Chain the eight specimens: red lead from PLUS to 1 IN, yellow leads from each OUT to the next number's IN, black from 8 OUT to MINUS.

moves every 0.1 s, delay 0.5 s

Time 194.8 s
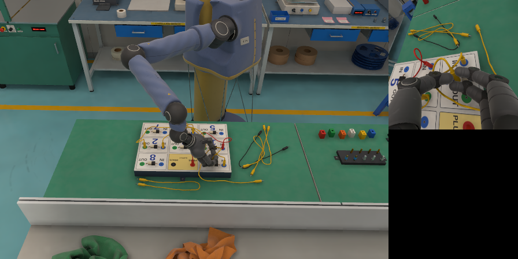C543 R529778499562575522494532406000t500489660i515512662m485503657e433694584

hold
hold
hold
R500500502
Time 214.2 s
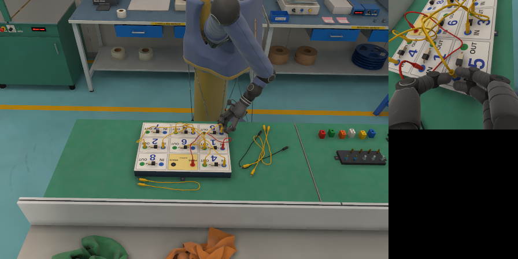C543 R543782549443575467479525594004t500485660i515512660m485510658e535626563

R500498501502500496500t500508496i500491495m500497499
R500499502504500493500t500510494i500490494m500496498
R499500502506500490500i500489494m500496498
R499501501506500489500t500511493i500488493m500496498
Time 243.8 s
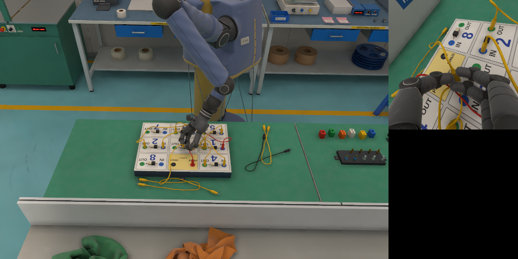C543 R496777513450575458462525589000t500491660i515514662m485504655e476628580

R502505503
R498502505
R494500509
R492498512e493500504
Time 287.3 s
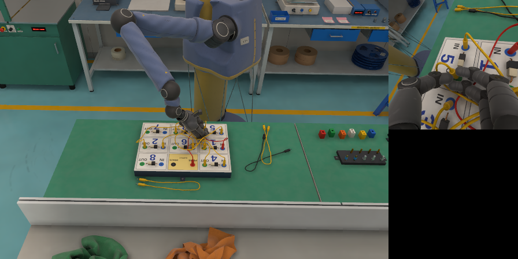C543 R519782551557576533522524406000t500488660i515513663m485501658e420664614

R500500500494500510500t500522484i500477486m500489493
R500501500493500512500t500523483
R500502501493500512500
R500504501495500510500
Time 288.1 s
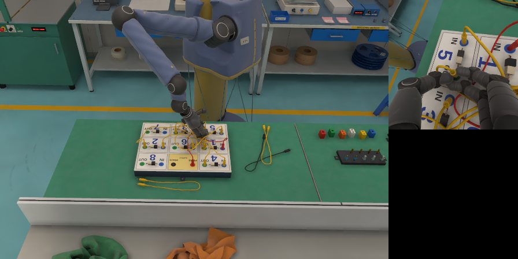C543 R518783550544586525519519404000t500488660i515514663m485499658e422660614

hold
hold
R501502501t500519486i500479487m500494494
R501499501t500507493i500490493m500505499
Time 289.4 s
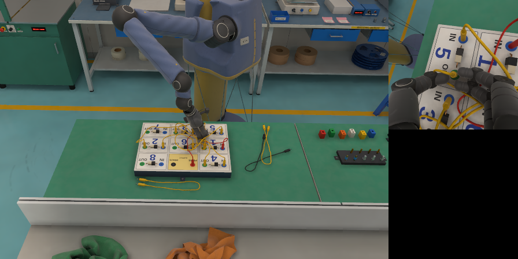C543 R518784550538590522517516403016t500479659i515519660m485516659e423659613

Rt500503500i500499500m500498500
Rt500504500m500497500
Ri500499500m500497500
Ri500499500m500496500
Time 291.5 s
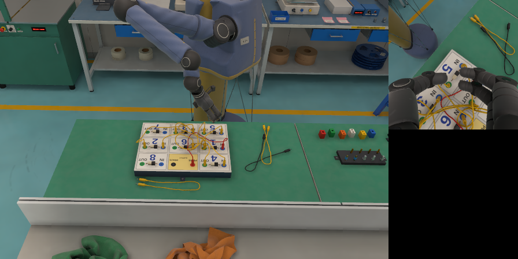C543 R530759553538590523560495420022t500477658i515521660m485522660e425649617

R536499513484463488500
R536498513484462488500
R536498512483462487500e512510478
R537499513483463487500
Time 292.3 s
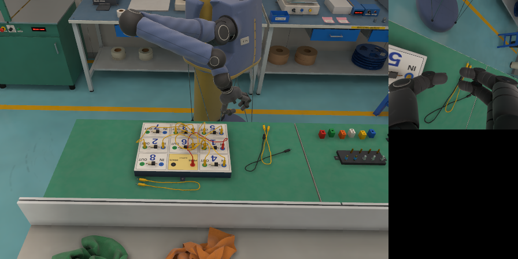C543 R565758564540588526582453533022t500477658i515522660m485522660e434657597

R523506509490477492500e511517481
R521507508491479492500e510514484
R520508507491481492500e514502488
R521510507490481492500e520481492
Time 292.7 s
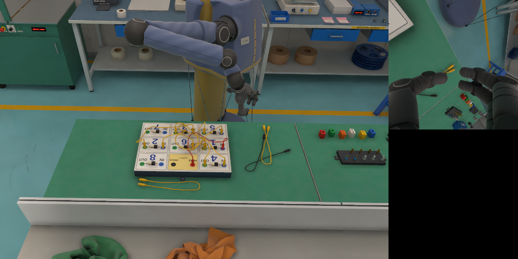C543 R580759568542587527543455578022t500477658i515522660m485522660e440663586

R521513507490480492500e523472493
R521514507490480492500e528469493
R521518507490480492500e534466492
R522521507490480492500e541468490
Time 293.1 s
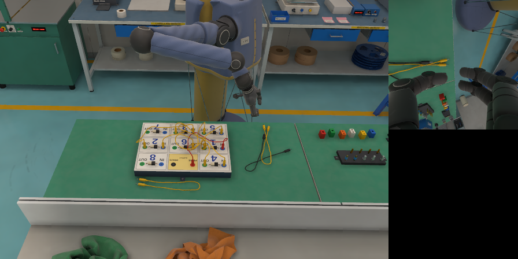C543 R590762572542586529506465594022t500477658i515522660m485522660e447668577

R523523507490480491500e545472489
R523524507492484493500e541486485
R523525508494488495500e535502480
R518523506496493496500e524510482
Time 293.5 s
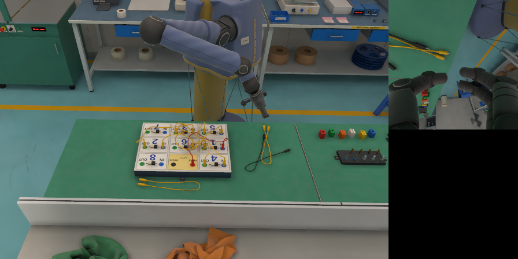C543 R600769575542586530473481594022t500477658i515522660m485522660e460654573

R509518503
R502509502
R500502502
hold
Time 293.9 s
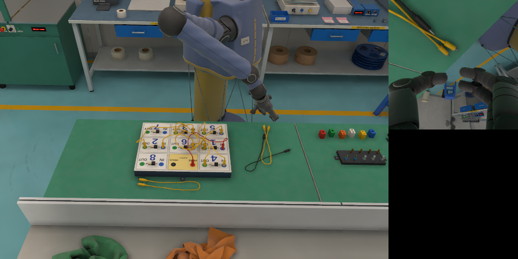C543 R610780578542585531446496584022t500477658i515522660m485522660e481641567

R500499501
hold
hold
R500501500t500505500i500495500m500495500
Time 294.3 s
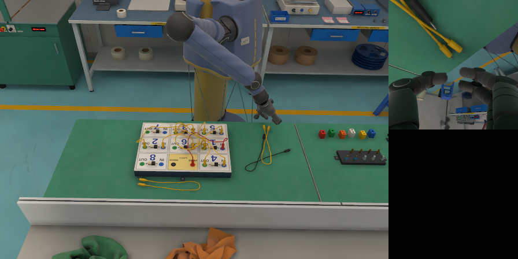C543 R614787579543585531443500582022t500477658i515522660m485522660e489644562

R499504500
R499508499t500505500i500495500m500495500
R499510498t500503500i500495500m500495500
R499511499t500503500i500495500m500495500
R500510499t500503500i500495500m500495500
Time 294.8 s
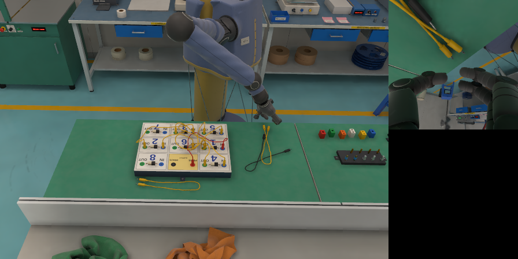C543 R614787579544585531443500582022t500477658i515521660m485522660e489644562

R500508500t500503500i500495500m500495500
R500506500t500504500i500495500m500495500
R503503498t500504500i500495500m500495500
R507500494t500504500
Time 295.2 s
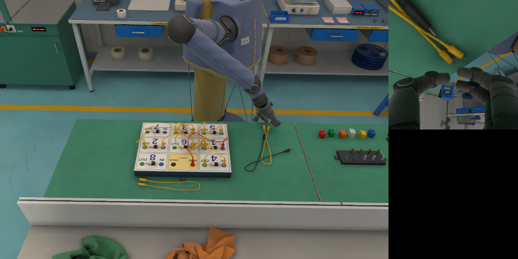C543 R614792578543585531443499582010t500483658i515515660m485515660e491646560

R510498491t500504500
R512498489t500500499i500499499m500499499
R512498488t500502498i500497498m500497498
R511499488t500504497i500494497m500494497
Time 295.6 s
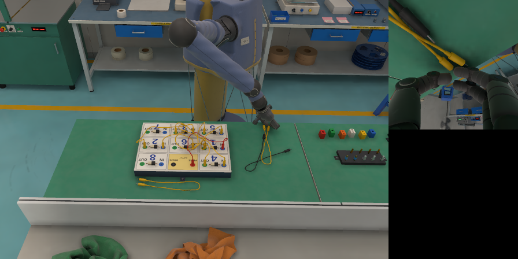C543 R614795578544585531443500582000t500487659i515509660m485509660e492649558

R512498488t500506497
R512498489
R509498491t500501500i500499500m500499500
R506498495t500499501i500501501m500501501
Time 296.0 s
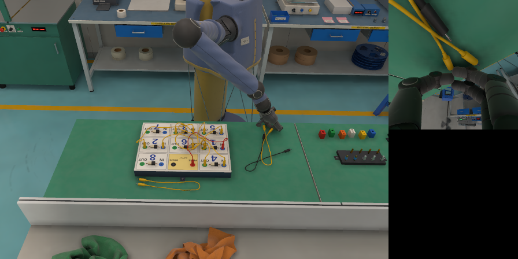C543 R618796573543585531443499582000t500490658i515507660m485507660e497649557

R502496499t500496501i500505501m500505501
R499492502t500490502i500512501m500512501
R499488503t500487501i500515500m500515500
R500484502i500513500m500513500
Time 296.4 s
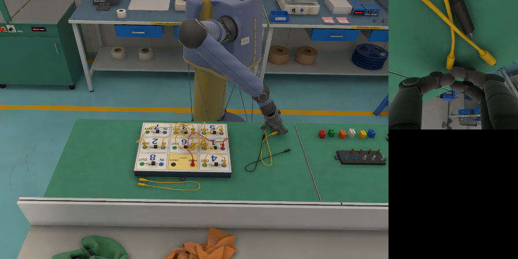C543 R623796567543585531443499582000t500492657i515504659m485504659e502648555

R500484501
R500486501t500498500
R500491501
hold
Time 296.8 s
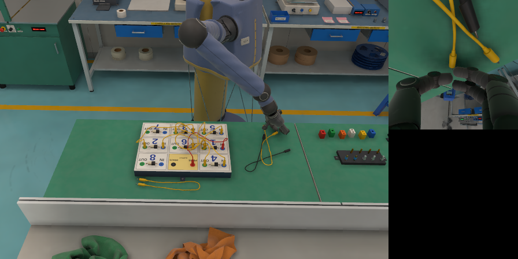C543 R624794566544585531443499582004t500485659i515511660m485511660e502648555

hold
R497499498501504503500
R492499495502508507500
R490499492503512510500e509490502
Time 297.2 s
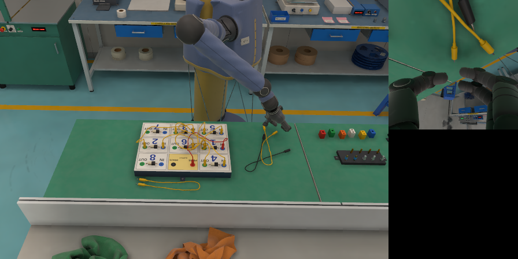C543 R624787567544585530443500582022t500477659i515522660m485521660e500645558

R490500491503515512500
R492501493502512510500
R494502496501507506500
R497501499
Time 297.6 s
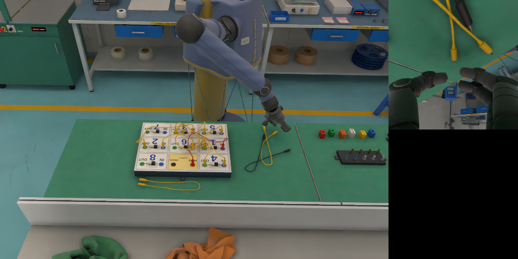C543 R623788565542586530447497585022t500477659i515522660m485522660e500644558

hold
hold
hold
R500504501
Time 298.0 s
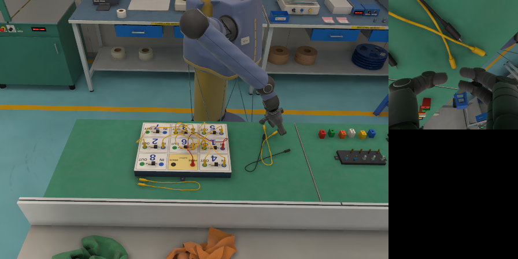C543 R619789562534590526464486592022t500477659i515522660m485522660e504640559

R499510501
R499514501
R499515502
R500512502
R500507501
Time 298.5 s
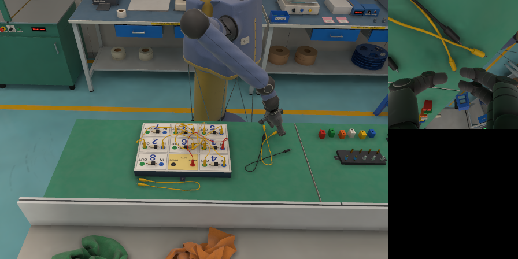C543 R618789561533591526466486593022t500477659i515522660m485522660e504639559

hold
hold
Rt500506499i500496500m500496500
Ri500495500m500495500
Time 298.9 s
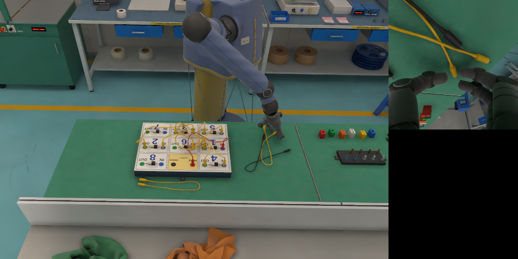C543 R618796561533591526465486593022t500477659i515522660m485522660e507643556

Rt500506500
Ri500495500m500495500
Rt500502500i500495500m500495500
Rt500503500i500495500m500495500
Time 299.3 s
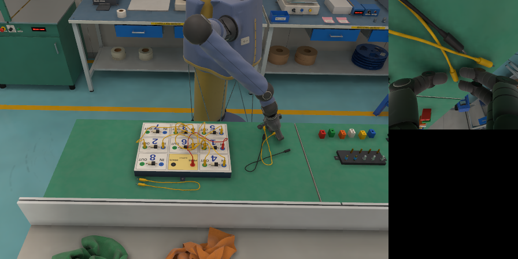C543 R618797561533591526465486593020t500478659i515521660m485521660e507644556

Rt500503500i500495500m500501500
Rt500498500i500495500
Rt500500499i500499500m500499500
Rt500504497i500498498m500496499
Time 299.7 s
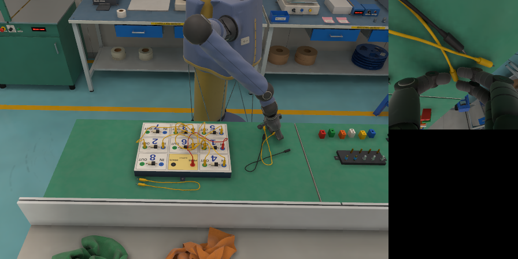C543 R618797561533591526465486593009t500484659i515516660m485516660e507644556

Rt500508496i500497498m500493498
Ri500496498
Rt500507496i500494497
Rt500506497
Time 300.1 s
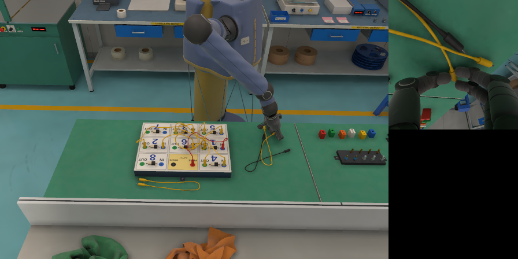C543 R618797561533591526466486593007t500484659i515511660m485515660e507644556

Rt500505497i500494498
hold
hold
R500490502i500494497
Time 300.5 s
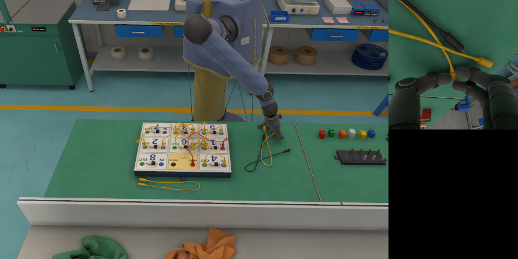C543 R618797561533591526465486593003t500486659i515513660m485509658e507644556

R500479502t500506496i500493497m500499500
R499462503t500508495i500492496m500497499
R497447504499499501500t500510494i500490495m500496498
R495437506496496501500t500511493i500489494m500496498e472481522
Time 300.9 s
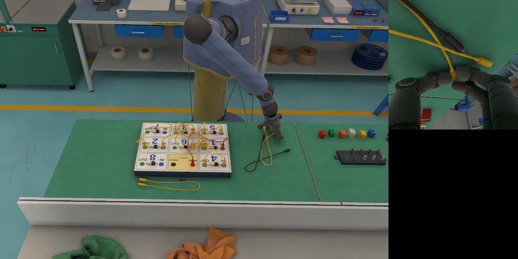C543 R618797561533591526465486593002t500486659i515513660m485508658e507644556

R494434508493493502500t500512492i500487493e473479524
R493434509491491503500t500513491i500486492m500498499
R494432509490490503500i500485492
R494433509489488504500
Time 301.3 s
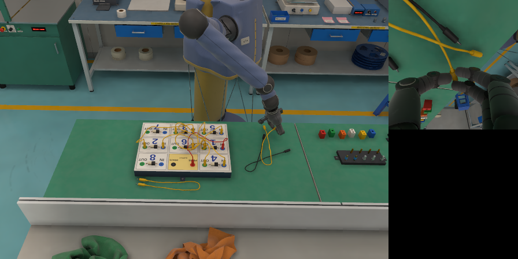C543 R617785562534591526465486593001t500486659i515513660m485506657e503639560

R494434508488487504500i500485491m500500501e493470532
R495434508488487505500e491480526
R495435507489486505500e494484521
R497434506489486506500e499486516
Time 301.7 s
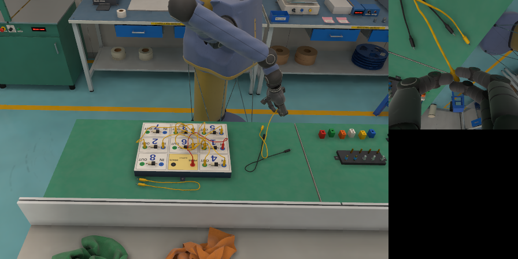C543 R614757564529594518456496590000t500489658i515513660m485503655e492627572

R498434506489487507500e503487512
R498434506489487507500e507488511
R499433506490488507500e510479520
R499434505492489506500e514469533
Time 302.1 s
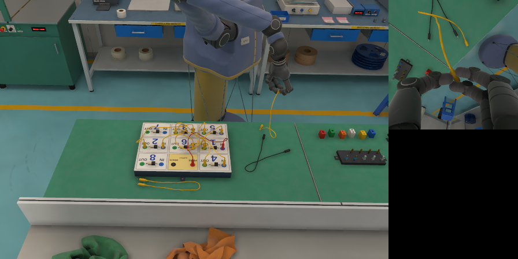C543 R611729567522597506439509579000t500489658i515513660m485503655e488613587

R499435506493491506500e515466540
R499441505495493505500i500484490m500501502
R499449503497496503500
R499459502
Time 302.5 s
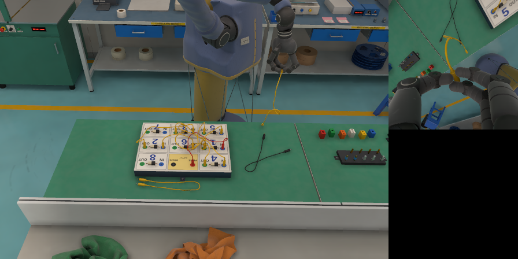C543 R610700568514599493424515563000t500489658i515513660m485503655e487607594

R499469502499499501500e506491511
R500478502e504497501
R500488502e503500498
R500501502e500502498
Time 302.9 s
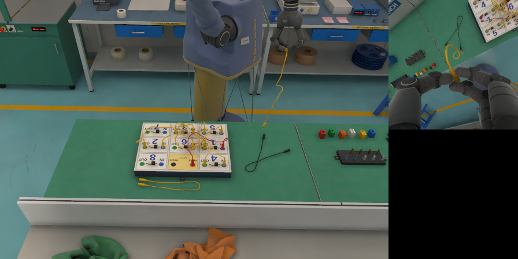C543 R609673569509599486416515552000t500489658i515513660m485502655e493594610

R500512502e497504494
R500522502
R500527501t500512491m500502502
R500525501
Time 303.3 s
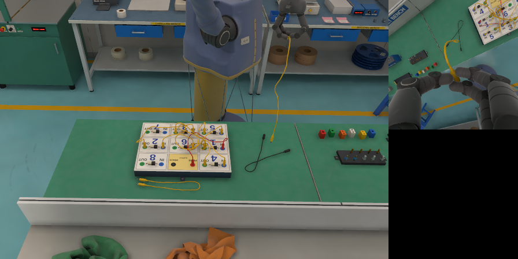C543 R609661569508599485415515551000t500489658i515513660m485502656e495589617

R500518502
R500508503t500510492m500504503
R500501503t500507494i500487491m500506504
hold
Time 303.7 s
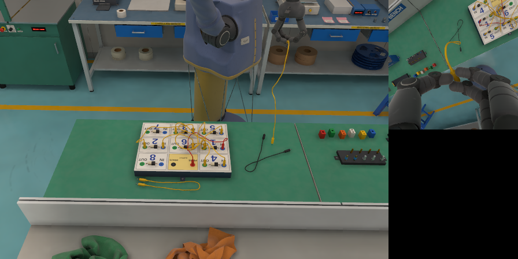C543 R609669569508599485415514551000t500489658i515513660m485502656e495590615

hold
Rm500506505
hold
hold
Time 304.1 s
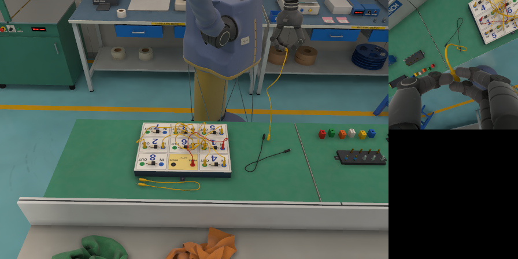C543 R609676569508599485415514551000t500489658i515513660m485502656e493593610

hold
hold
R497500499500502499500
R494503495500504499500
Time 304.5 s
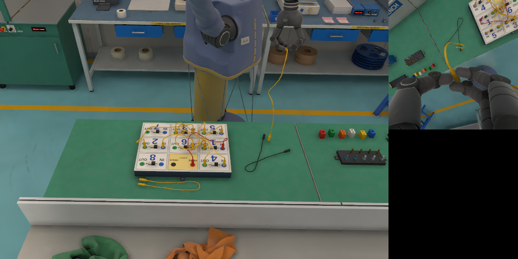C543 R609676569508599485415515551000t500489658i515513660m485503656e493594610

R487506488501508498500
R482509482502512497500
R476512475503517495500
R471515470504522493500e470521491
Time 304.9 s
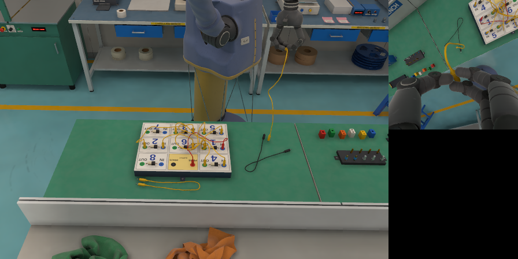C543 R609676569508599485415515551000t500489658i515513660m485503656e493594610

R467517466505528492500t500508494i500485491e466525491
R465517465506532492500t500510493i500484490e467526492
R465518464507534492500t500511492i500483489m500504504e468526493
R466518465508536491500t500512491i500483488e470523497
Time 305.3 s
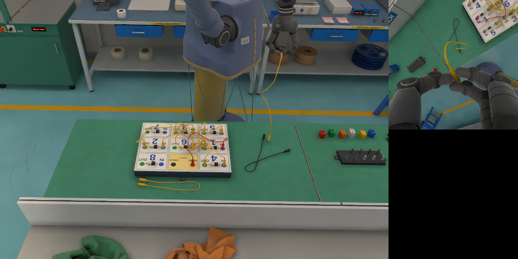C543 R602679562510599486425516564000t500489658i515513660m485503656e488598607

R468517466509537491500e472523497
R468516468510537492500e474527493
R469516468511537492500e477523496
R469516468512537492500e478526493
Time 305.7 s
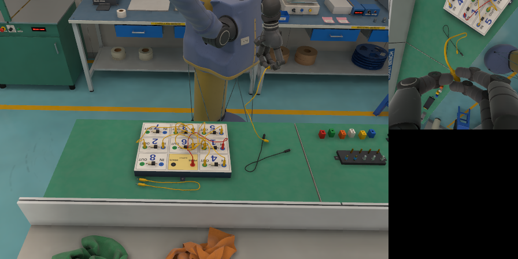C543 R588688546517598490462516591000t500489658i515513660m485503656e474609602

R470514470512537493500e479532488
R470515470513537493500e483524493
R470516471515537493500e485522495
R469515475516537494500e483528492
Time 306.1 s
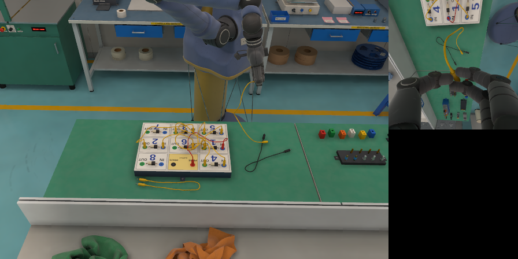C543 R573696530525596494518502598000t500489658i515513660m485502656e461619600

R466519481516536494500e481525498
R463521487517537495500e478526503
R463521496518536495500e478517512
R462522502519535495500e481501523
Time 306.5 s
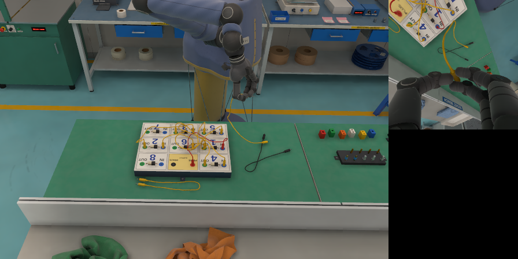C543 R560704516534594497568478570000t500489658i515513660m485502656e452630598

R461521508520535496500e484491530
R462522512520534496500e486490531
R463521514520532496500e483500526
R464520515520530496500e477517519
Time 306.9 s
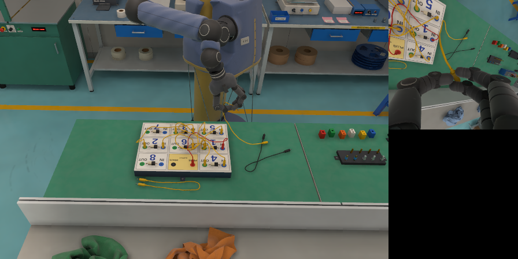C543 R545713508542591500590459516000t500489658i515513660m485503656e443642598

R463523516521530497500
R462525518522530497500m500505505
R462527519523530498500
R462531519524530498500
